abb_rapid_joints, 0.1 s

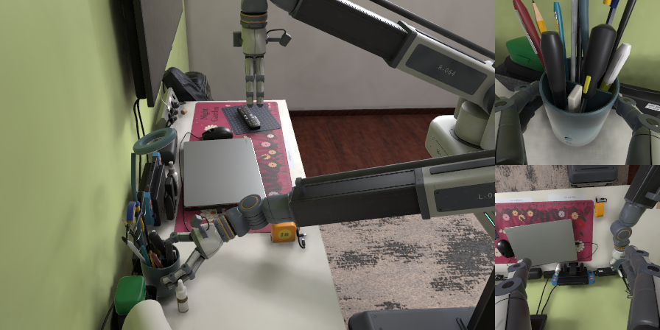R joints 1 113 229 0 -113 -91, 647 -176 392, 0 0 -100, 0 100 0, 126, tips 0 -75 146, 12 74 147, -12 74 147. L joints -16 70 247 96 34 6, 867 71 62, 88 32 -34, 34 -94 -1, 93, tips 0 54 146, 12 -56 148, -12 -56 147. Torso joints 615. Camera 705 791 820, -4 -83 -56, -100 4 0
T_ROB_R: MoveAbsJ [0.6,113.4,229.4,0.0,-113.4,-90.6], vmax, fine, tool0;
T_ROB_R: g_MoveTo 126.1;
T_ROB_R: Set_thumb [0.0,-74.9,145.6];
T_ROB_R: Set_index [11.5,73.6,146.7];
T_ROB_R: Set_middle [-11.5,73.6,146.7];
T_ROB_L: MoveAbsJ [-16.4,69.7,246.9,96.1,33.9,6.4], vmax, fine, tool0;
T_ROB_L: g_MoveTo 92.9;
T_ROB_L: Set_thumb [0.0,54.1,146.2];
T_ROB_L: Set_index [11.5,-55.7,147.6];
T_ROB_L: Set_middle [-11.5,-56.2,147.5];
Set_torso [615.1];

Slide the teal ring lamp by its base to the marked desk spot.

T_ROB_L: MoveAbsJ [-16.2,69.7,248.8,96.0,33.7,6.4], vmax, fine, tool0;
T_ROB_L: g_MoveTo 100.2;
T_ROB_L: Set_thumb [0.0,59.3,145.2];
T_ROB_L: Set_index [11.5,-58.2,146.6];
T_ROB_L: Set_middle [-11.5,-58.5,146.4];
